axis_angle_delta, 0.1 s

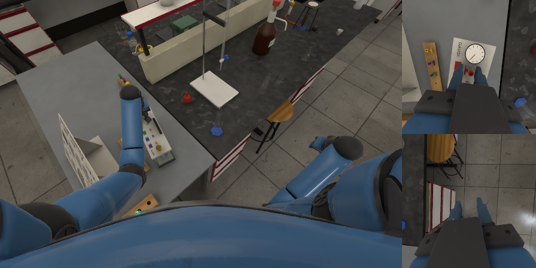R 357 -529 225, 37 -30 -88, -63 -77 0, 36. L 611 266 175, 23 11 -97, 45 -90 0, 29. Base. Camera 96 -4 885, 48 -3 -88, -6 -100 0

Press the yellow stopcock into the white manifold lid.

right position: 0.0 0.0 0.0
left position: 0.0 0.1 2.3; rotation: -0.65 -0.74 -0.16 0.1; gripper: 3.4
base: 0.0 0.0 0.0
